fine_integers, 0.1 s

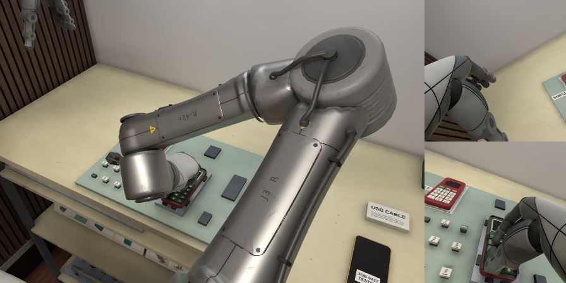R 502 -55 43, 18 22 -96, 94 -32 11, 0, tips 18 40 122, 19 62 124, 7 48 77, -11 43 70. L 595 263 323, 0 0 -100, -100 0 0, 104, tips 9 10 133, 25 -112 135, 7 -113 135, -11 -113 131. Camera 25 -299 628, 73 23 -65, 32 -95 2
50156,-5526,4274,-24609,-17815,-4343,0,1788,3986,12241,1925,6185,12411,697,4799,7674,-1063,4311,6969,59496,26294,32326,22204,-22201,-13,10370,877,991,13309,2491,-11246,13485,652,-11256,13531,-1134,-11317,13131

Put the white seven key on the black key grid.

50125,-5453,4415,-24615,-17807,-4344,0,1811,4028,12244,1922,6171,12406,696,4798,7866,-1064,4376,7094,59484,26292,32328,22205,-22203,-24,10370,877,991,13309,2491,-11246,13485,652,-11256,13531,-1134,-11317,13131
